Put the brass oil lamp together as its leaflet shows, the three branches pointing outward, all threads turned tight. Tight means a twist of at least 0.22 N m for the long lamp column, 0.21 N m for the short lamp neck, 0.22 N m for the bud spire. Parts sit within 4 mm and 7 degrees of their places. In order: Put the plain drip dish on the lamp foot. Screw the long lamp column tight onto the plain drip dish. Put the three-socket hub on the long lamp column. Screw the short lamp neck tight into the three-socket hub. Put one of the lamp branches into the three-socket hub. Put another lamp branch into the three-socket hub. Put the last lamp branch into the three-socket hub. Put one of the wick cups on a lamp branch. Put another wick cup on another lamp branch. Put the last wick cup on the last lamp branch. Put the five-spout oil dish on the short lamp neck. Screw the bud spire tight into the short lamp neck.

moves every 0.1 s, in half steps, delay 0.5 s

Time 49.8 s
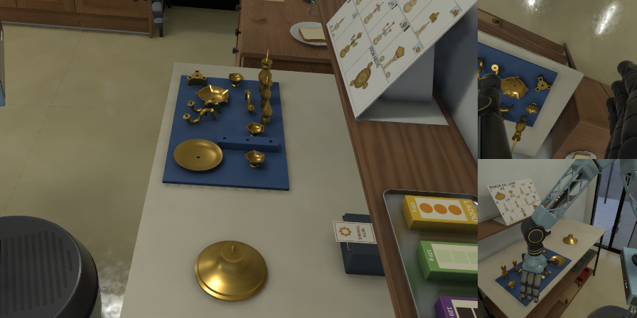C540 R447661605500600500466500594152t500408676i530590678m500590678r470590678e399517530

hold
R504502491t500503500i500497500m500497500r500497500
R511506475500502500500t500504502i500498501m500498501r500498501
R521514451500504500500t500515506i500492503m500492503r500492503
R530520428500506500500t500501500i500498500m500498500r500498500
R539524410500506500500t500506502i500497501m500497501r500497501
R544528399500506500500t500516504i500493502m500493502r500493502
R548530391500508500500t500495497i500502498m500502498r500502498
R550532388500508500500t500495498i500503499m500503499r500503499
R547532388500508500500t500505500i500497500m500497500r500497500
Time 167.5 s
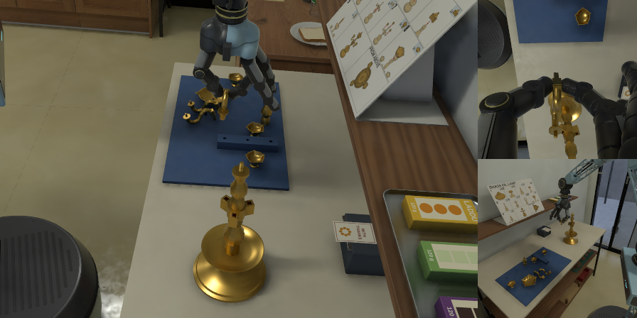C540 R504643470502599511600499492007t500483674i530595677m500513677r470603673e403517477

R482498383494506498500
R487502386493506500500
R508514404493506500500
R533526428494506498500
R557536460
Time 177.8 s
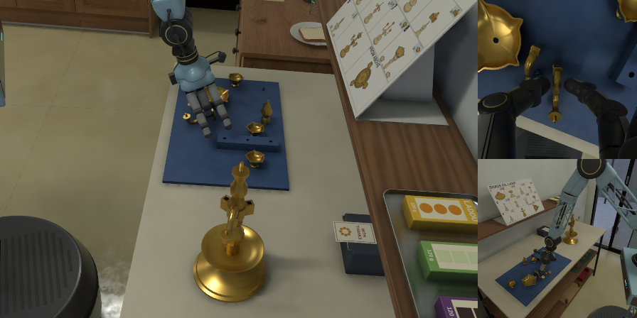C540 R491710550528595510536500407017t500479676i530624657m500519678r470625656e429538528

Rt500523489i500495504m500465480r500493506
Rt500530483i500491507m500456471r500493506
Ri500492507r500492506
Rt500530484i500492506r500492506
Rt500529485i500492506m500456472r500492506
Ri500492505r500492505
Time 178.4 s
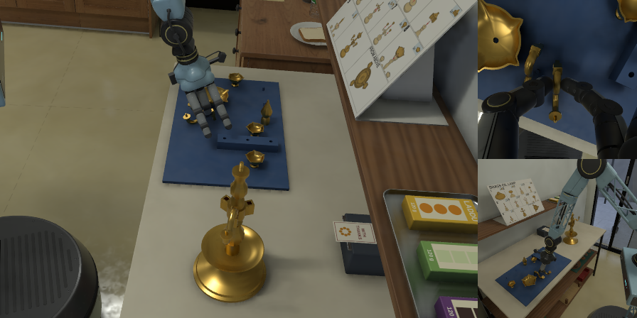C540 R491710550528595510536500407008t500483676i530624658m500514678r470625657e429538528

Ri500492505r500492505
Ri500493504r500492505
R500492500i500493504r500492505
R500480500i500494503r500492504
R500464497i500495503
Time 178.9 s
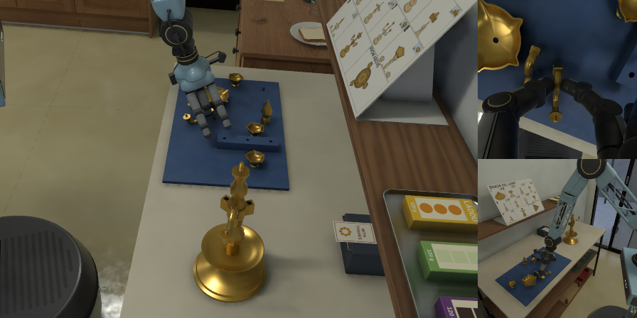C540 R492710550528595510536500407005t500485675i530612667m500513677r470613666e429538528

R501450496i500496502
R502444477502506504500i500496502r500496502
R506444445502514507500i500498501
R508448414503520510500
R510450398503524510500i500498500e476468438
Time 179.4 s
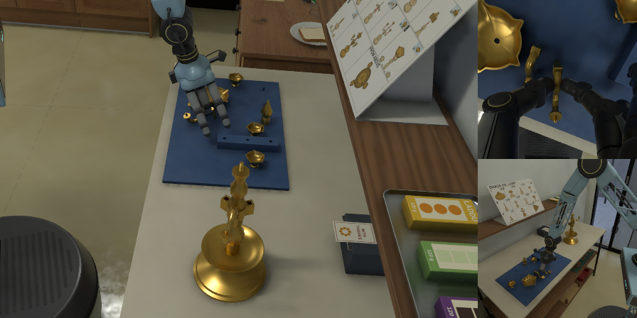C540 R492708550528595511536500407005t500485675i530601674m500513677r470599674e427535528

R511450394503526510500
R510450391503526510500
R511450394502526511500
R511450394502526511500
R511450394502526511500
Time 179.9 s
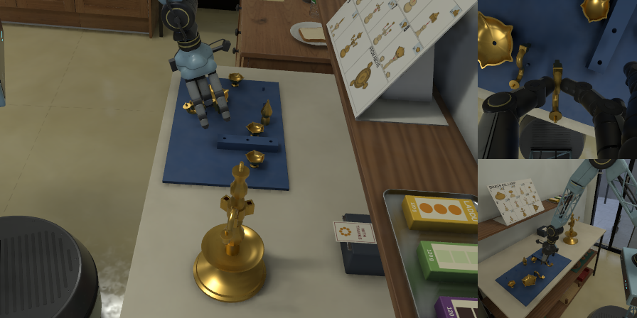C540 R493693537525596510526503403005t500485675i530597676m500513677r470595677e418526517

R512450392500526510500
R512450392500526510500
R511452394498526509500
R512450392498526509500
R511450394498526509500
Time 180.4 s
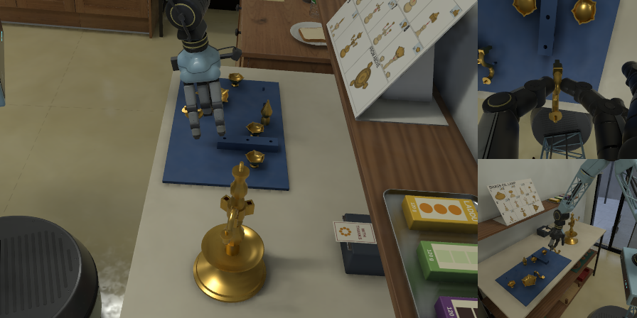C540 R495680508518598507501507400005t500485675i530595676m500513677r470595677e412520506

R511450394498528509500
R511452394498528509500
R511450394498526509500e510506473
R512450392497526508500e514508471
R512450392497526508500e516512475
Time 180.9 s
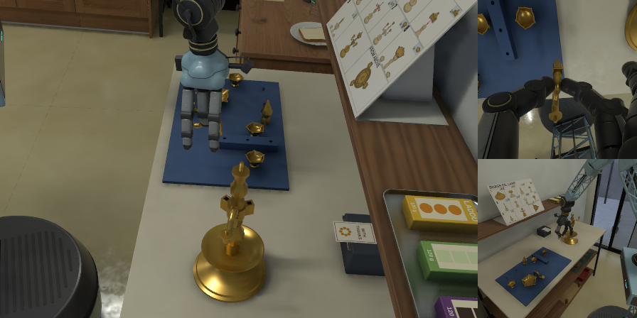C540 R497668482512599504479507403005t500485675i530595676m500513677r470595677e409518501

R511452397497526508500
R509456403497524508500
R508460414498522506500
R506470435496516505500
R505480456498512503500
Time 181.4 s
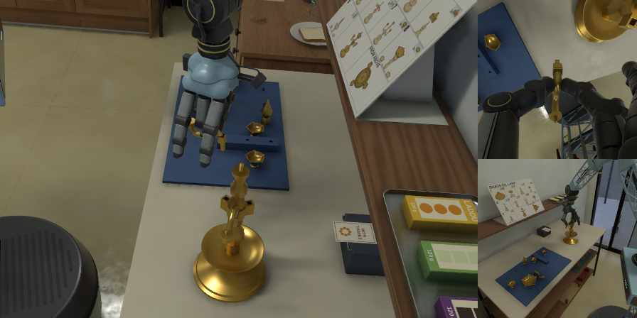C540 R500655453505600501455504411005t500485675i530595676m500513677r470595677e411519495

R503488475
hold
hold
hold
hold
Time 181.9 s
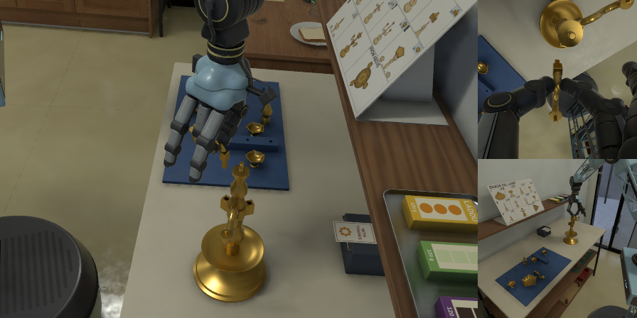C540 R502644429499600499437499422005t500485675i530595676m500513677r470595677e416524489

R506510495499502502500
R513524489500502503500
R513538492
R505544496
R499546502
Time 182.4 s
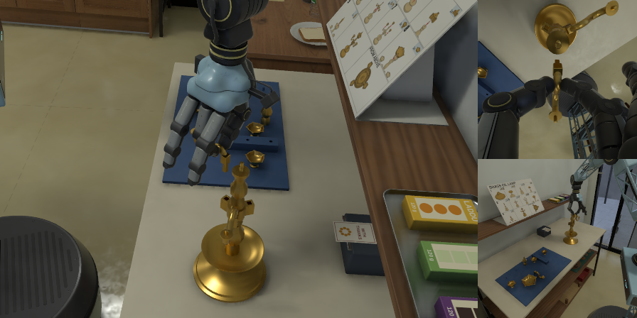C540 R502642426499600499435498424005t500485675i530595676m500513677r470595677e417524488

R499544502
R500534500
R500522500
R499514502
R499512502
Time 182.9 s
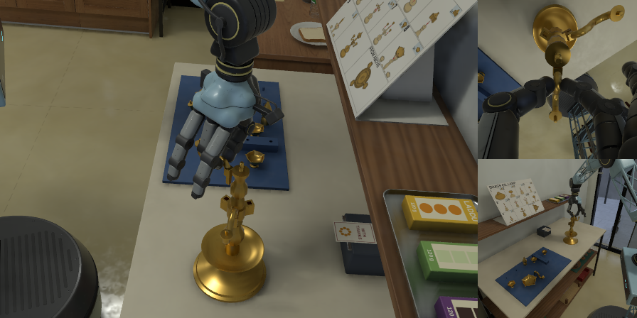C540 R504651424497600499434497425005t500485675i530595676m500513677r470595677e423529486

hold
hold
R500498500
hold
R500502500
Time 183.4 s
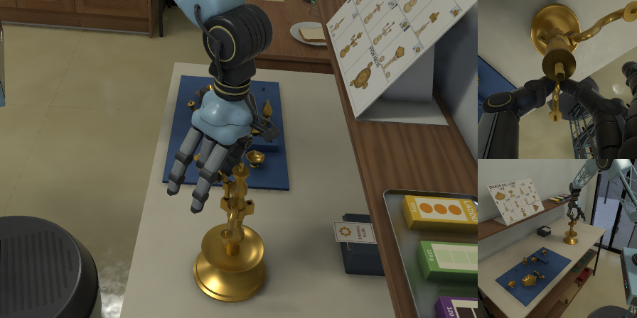C540 R504658425497600499434497424005t500485675i530595676m500513677r470595677e425531485

R500512500
R500520500
R500522500
R500514500
R500506500
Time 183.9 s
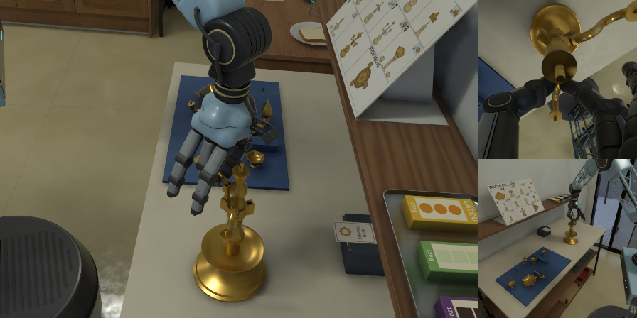C540 R504659424497600499434498425005t500485675i530595676m500513677r470595677e426531485

hold
hold
hold
hold
hold
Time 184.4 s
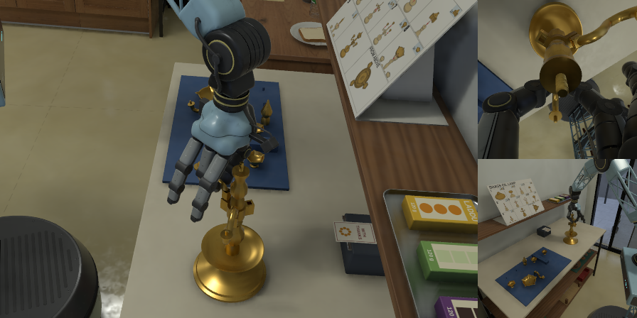C540 R504664425497600499434498425005t500485675i530595676m500513677r470595677e428533485

hold
Rt500515493m500476488
Rt500501500m500499500
Rt500499500m500501500
hold
Rt500499499
R500498500m500500499
R500486500t500495499i500502499m500504499r500502499
R500470500t500490500i500514493m500510500r500516491
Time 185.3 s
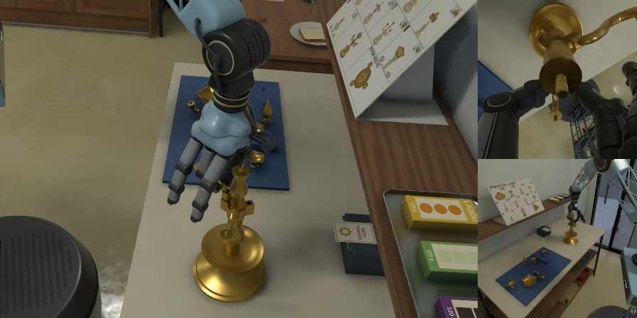C540 R504664424497600499434498425007t500484675i530595676m500514678r470595677e428533485

R499458502t500489501i500520489m500511501r500519489
R500454503t500493501i500517490m500508501r500519488
R501450513500498500500i500515489r500516489
R499450529500496500500i500511491m500501500r500512491
R492466566500490497500i500509493r500508493
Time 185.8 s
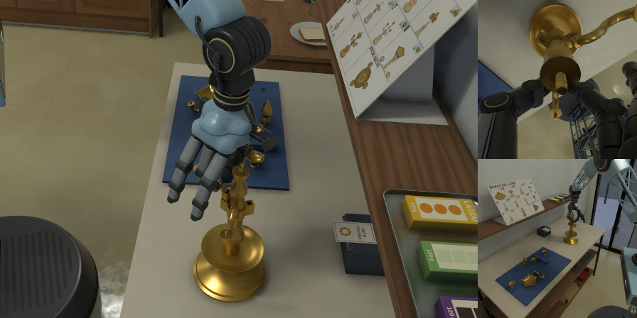C540 R504661424497600499434498425016t500479675i530598674m500518677r470598675e426532485

R487488599500484493500
R484500620502482491500t500499500r500503497
R485504623500480493500e448464537
R486510621500480493500r500505496
R487516619500482493500r500505496
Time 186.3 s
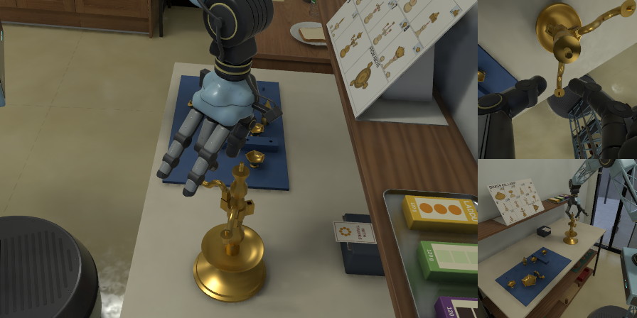C540 R504649429498600499436498423030t500473676i530621660m500526678r470623659e422528488

R485524618500482493500
R487534617500482493500r500501499
R487542612499482492500r500501499
R486548611499484492500
R486550611499484492500
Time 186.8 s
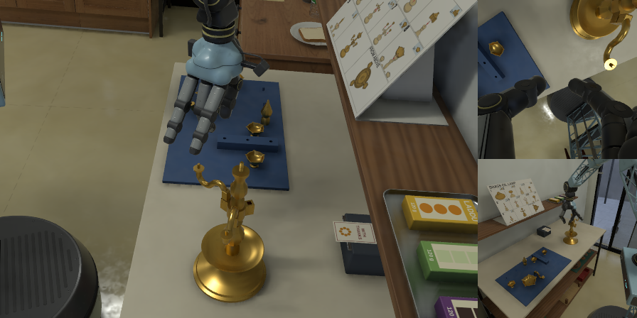C540 R500650460506600499450502413031t500472676i530624657m500526678r470623659e409518498

R487550609500482493500
R487550609499482492500
R487550609499484492500
R486550611499484492500
R487552609498484493500i500500499
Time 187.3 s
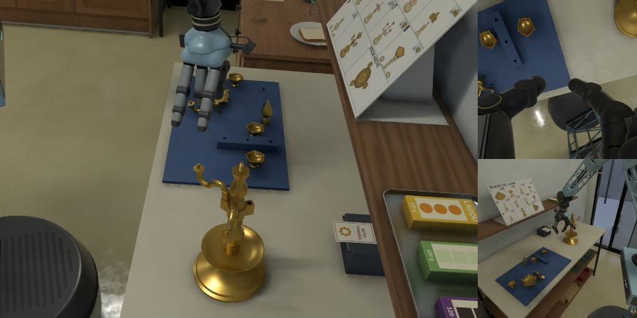C540 R497661491513599499465504406031t500472676i530624657m500526678r470624658e403515508

R488552608496484492500
R487552609497482490500i500501499
R485550608499482492500
R485548605499484492500
R489544596496486492500
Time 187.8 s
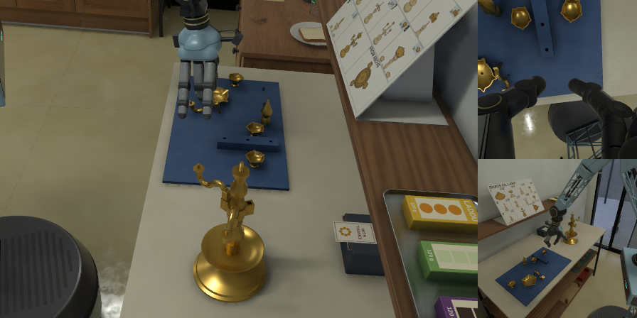C540 R494674521520598500481504402031t500472676i530624657m500526678r470624658e405518520

R490538582498488493500
R493528560499490494500
R496518536500494497500
R497508518
R498502506
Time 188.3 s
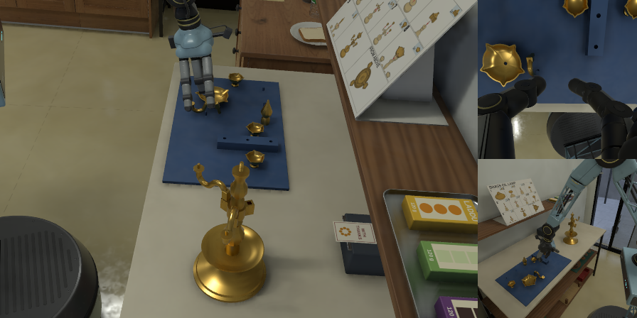C540 R491688549527596500496502400031t500472676i530625656m500526678r470624658e408524538

hold
hold
R502516501
R505532504
R511550505
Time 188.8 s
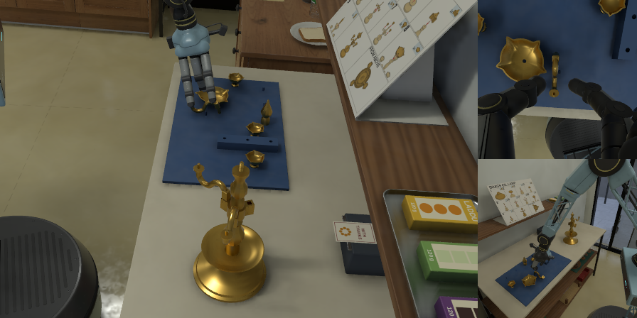C540 R490694561530596500502500400031t500472676i530625657m500526678r470624658e408530550

R515558503
R514554501
R513540499
R509528502
R507522500
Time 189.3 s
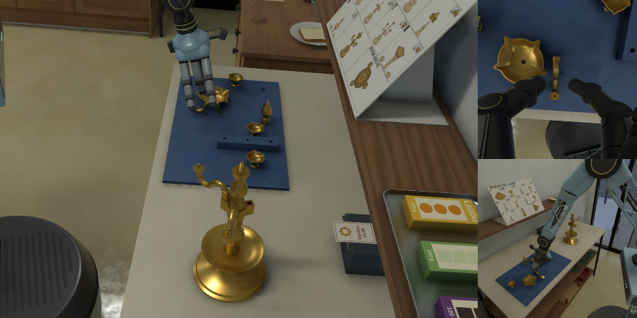C540 R491698562530596501502500400031t500472676i530625657m500526678r470624658e411532551

R503514500
hold
R498498499
hold
Rt500501500m500498500r500501499
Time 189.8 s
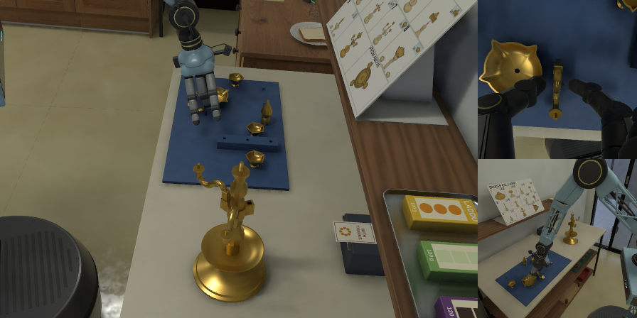C540 R494710562529596501502500400031t500472676i530625657m500526678r470624658e420541554

Rt500504500m500495500
Rm500495500
Rt500504500m500495500
Rt500504500m500495500
Rt500504500m500495500
Rt500504500m500495500
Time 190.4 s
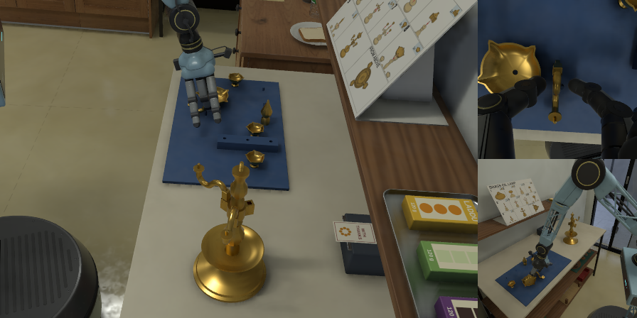C540 R494711562530596501502500400030t500472676i530625657m500525678r470623658e421542554

Rt500504500m500495500
Rt500504500m500495500
Rt500504501m500495500
Rt500504501m500498500
Rt500510496i500497503m500483492r500500499
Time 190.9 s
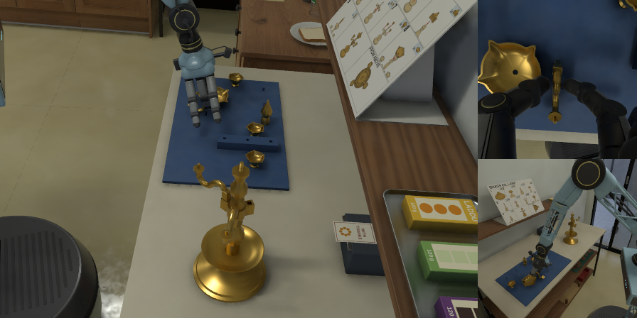C540 R494711562530596501502500400017t500478675i530625657m500518678r470623659e421542554

Rt500520490i500493506m500467481r500497502
Rt500529483i500493506m500455469r500493505
Ri500492506m500456471r500493505
Rt500528485i500492506m500455471r500495503
Ri500492506r500498501
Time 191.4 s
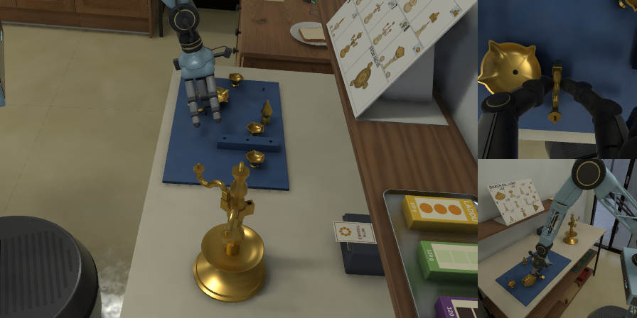C540 R494711562530595501502500400009t500482677i530625657m500514679r470623659e421542554

Ri500492505r500501499
Ri500492505r500503498
R500496500i500492505
R500486500i500492505r500504497
R500472500i500492505
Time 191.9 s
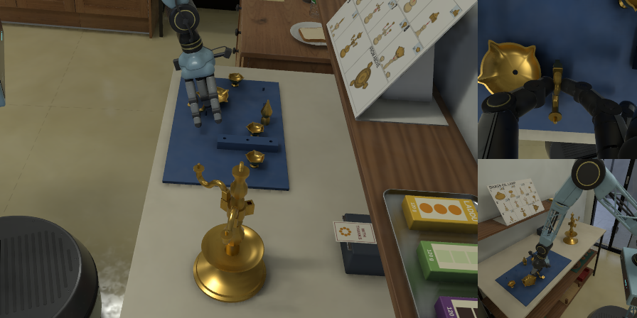C540 R494711562530595501502500400004t500485675i530614665m500512677r470607671e421542554

R501456496498498499500
R502444487497492500500e473464475
R510444460490472503500e491460441
R518452429485452504500i500500499e508462414
R521460414484444505500e515468402
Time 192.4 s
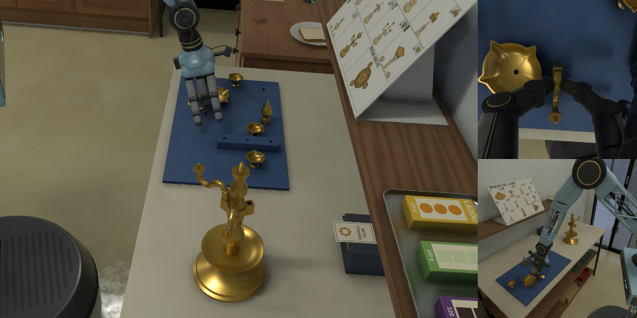C540 R494709562530595501502500400004t500485675i530602673m500512677r470604673e421541553

R519464417485444507500e512474402
R518466421486446505500i500497501r500506496
R518466421486446505500e505480419
R519466420486446505500e501482431
R518468421486446505500e498486434
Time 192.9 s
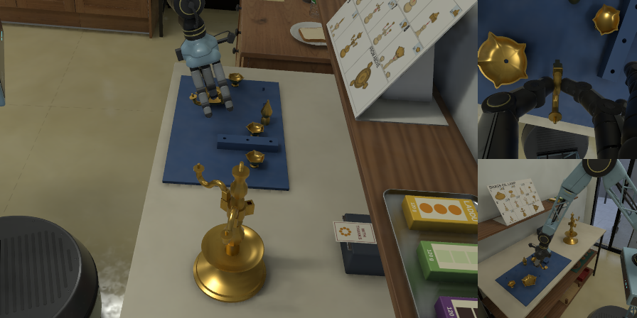C540 R497696552528596500527492404004t500485675i530598675m500512677r470602674e417532543

R517468423486448505500e497488433
R518468421488448506500e496490430
R517468423488448506500e497492426
R518468424489446505500e496494425
R520468423489446505500e493496425
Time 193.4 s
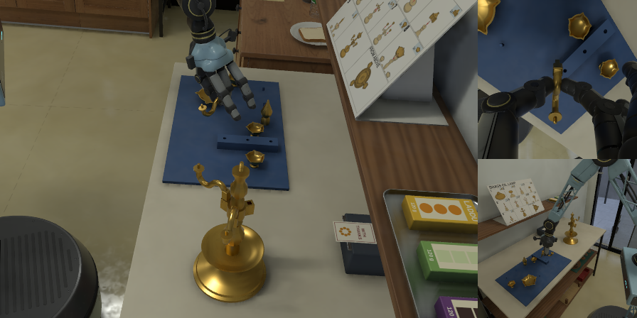C540 R501687530524597500571483431004t500485675i530595676m500512677r470602674e418526520

R518468421489446505500
R519466420489446505500
R519464417491444506500
R519464413491440506500
R522464409491438506500
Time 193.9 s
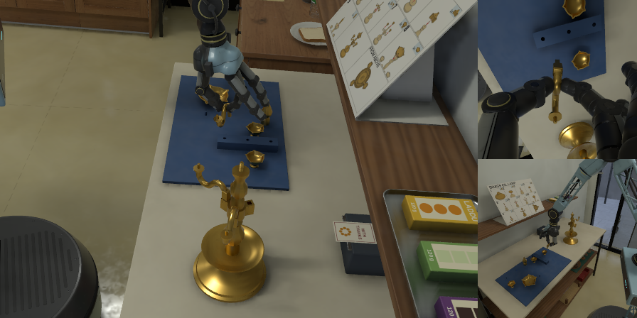C540 R506678507519598500596481481004t500485675i530595676m500512677r470603674e417523497

R521462407489434505500
R523460405491432506500
R523460401491430506500
R526458397491430506500
R523458398491428506500
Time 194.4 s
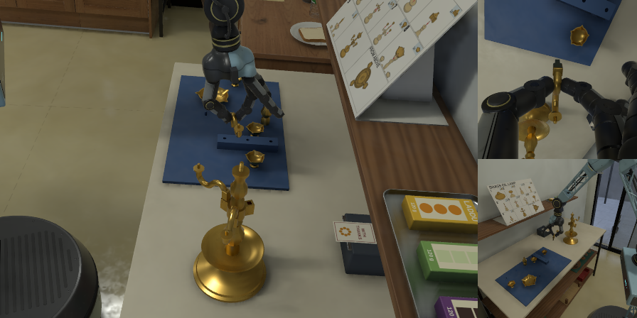C540 R510670487515599500594485530004t500485675i530595676m500512677r470603674e415524482

R523458401492428507500e496528425
R524460399494430505500
R524460396495430506500
R523460401495430506500
R521462411496436505500
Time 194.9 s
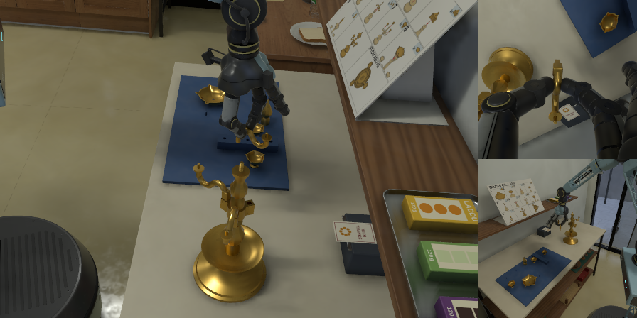C540 R517657458510600500552495585004t500485675i530595676m500512677r470603674e411528459

R518468424498446503500
R513476445498460503500
R510486463496472502500
R506492482497486500500
hold
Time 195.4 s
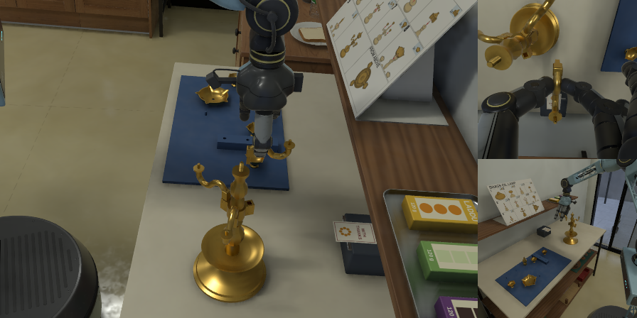C540 R522648434505600500495500600004t500485675i530595676m500512677r470603674e411536444

hold
hold
hold
R488510496504498495500
R480522493506498492500
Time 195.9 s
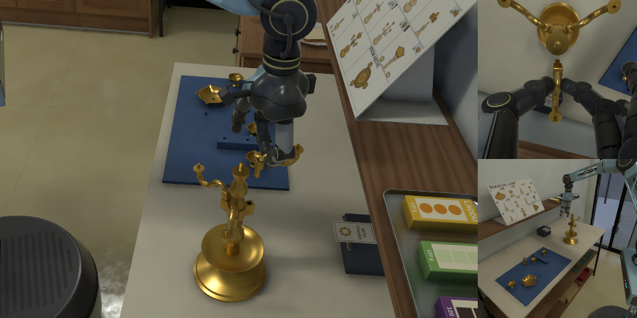C540 R524643422502600500468501595004t500485675i530595676m500512677r470603674e413542437

R482534491
R494542498
R500550503501500498500
R500548500
R500534497
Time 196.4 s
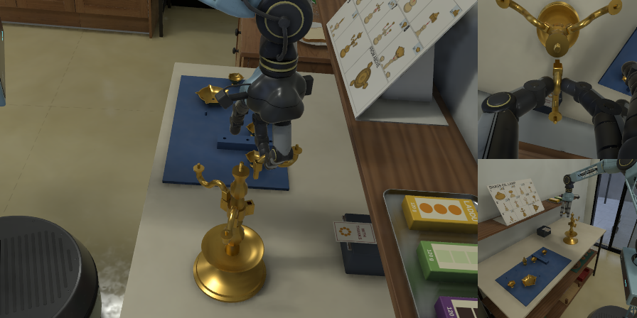C540 R522645421505600501467501595004t500485675i530595676m500512677r470603674e410541435

R500522500
R499516502e502508491
R497512500
hold
R500500500
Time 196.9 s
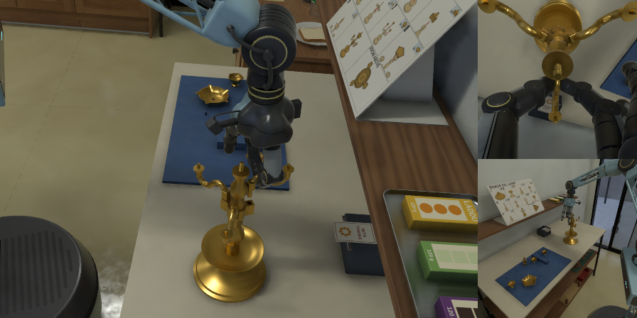C540 R522657421507600502467500595004t500485675i530595676m500512677r470603674e411544432

hold
hold
hold
R500510500
R500522500
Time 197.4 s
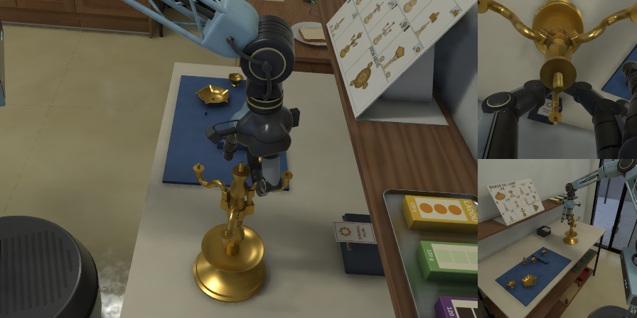C540 R522660421507600502467500595004t500485675i530595676m500512677r470603674e412546431

R500524500
R500516500
hold
R500502500
hold
hold
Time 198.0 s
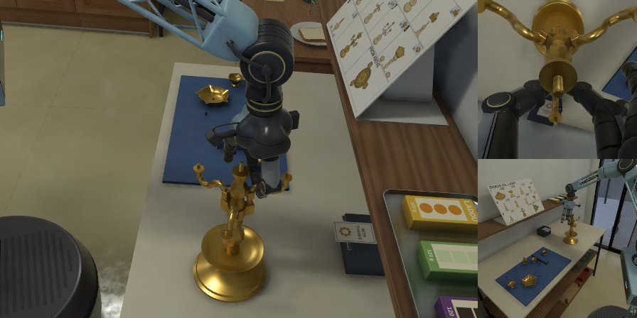C540 R522662421507600502467500595004t500485675i530595676m500512677r470603674e412547431

hold
hold
hold
Rt500525487m500459475
Rt500512495m500480491r500502499
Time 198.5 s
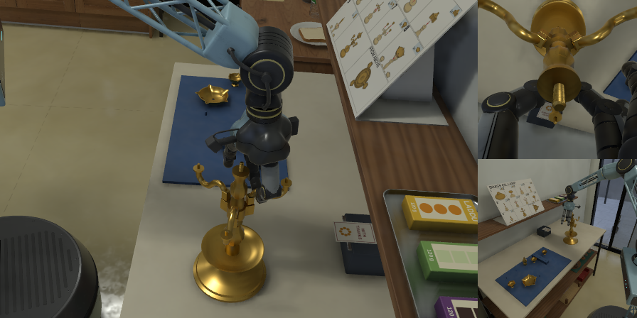C540 R522664421507600502467500595005t500485675i530595676m500512677r470603674e413547430

Rt500499500m500499500r500501500
Rm500501500
hold
R499496502t500500499m500500499r500499500
R497484500t500498500i500505497m500502499r500504498
R497470500t500494500i500510495m500506499r500507496
R497460500t500489501i500519489m500511500r500514490
R498454499t500487501i500519488m500512501
R500440500t500487501i500517488m500512501r500506495
R500430507t500487500m500512500r500512490
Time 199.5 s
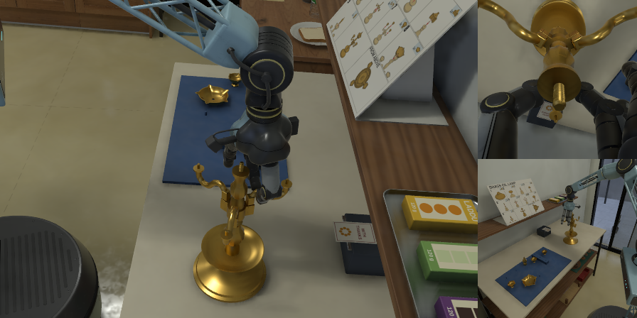C540 R522664421507600502467500595010t500482675i530595676m500515678r470603674e413547430

R498442536t500487500i500507495m500512500r500514489
R497468565499502502500t500487500i500505497m500512500
R496502594499504502500t500492500r500508494e504480535
R496524611500506503500t500496500i500501499r500505496e511486535
R494534617
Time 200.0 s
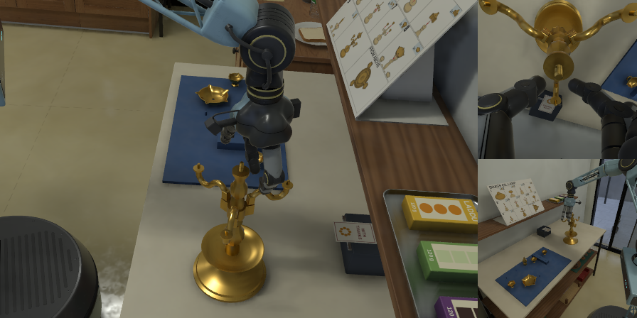C540 R522653421507600502467500595034t500470676i530616664m500527678r470611668e410543433

R494534617500504503500i500502498
R494536617499506502500i500504496
R495536615500506500500i500504496
R494534617502504501500
R494532617502504501500i500504496
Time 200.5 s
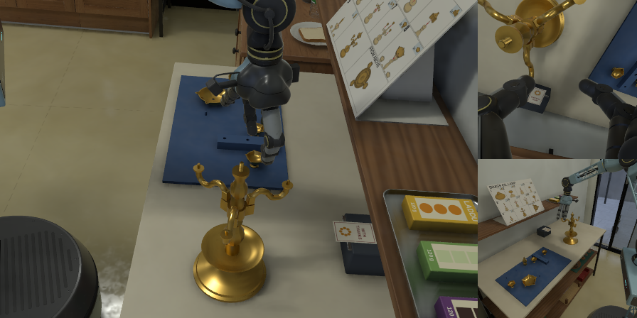C540 R521648439506600502470500595063t500456676i530623658m500542678r470623659e409536441

R497534616502504501500e531504542
R494536617500504503500e532508544
R495534615500504500500e535508548
R494534617500504500500
R494534617500504500500
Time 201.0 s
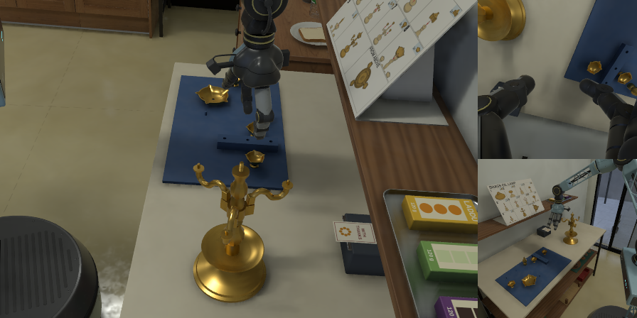C540 R519658474505600501475500597063t500456676i530622660m500542678r470624657e417534457

R495536615502506501500
R494534617502506501500
R494534617499504502500
R495534618500504500500
R495536618500504500500e537528562
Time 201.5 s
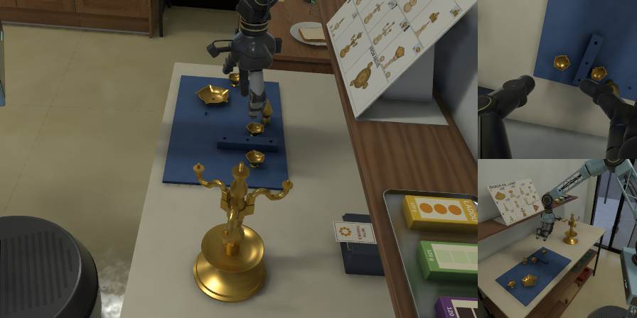C540 R518666502504600501479500598063t500456676i530622660m500542678r470624657e425535467

R493534614500504500500
R495534615502504501500
R494534617502504501500
R494536617500504500500
R494536617500506500500
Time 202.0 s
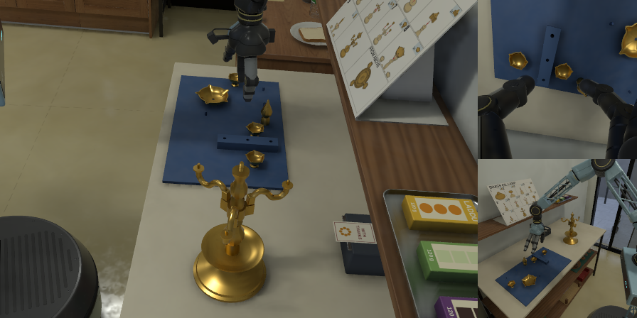C540 R517676533502600500484500599063t500456676i530622660m500542678r470624657e435540484

R495536615500506500500
R495534615500504500500
R494532612500504500500
R496530604e516546566
R495528588501504498500
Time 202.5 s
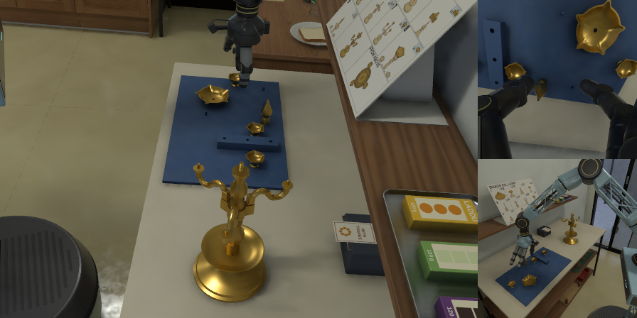C540 R516686564501600500488500599063t500456676i530622660m500542678r470624657e444549503

R497520562
R498512540
R499504519
hold
R500498500500500500500
